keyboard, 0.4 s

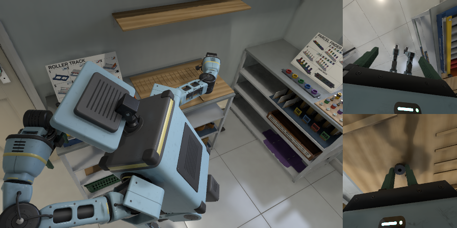R 332 1090 1296, 0 100 0, -43 0 90, 28. L -398 815 478, 0 100 0, 18 0 98, 110. Base. Camera 1880, 5 75 66, 100 -7 0

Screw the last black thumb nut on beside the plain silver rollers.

R> a8 r36 s2 q2 x10
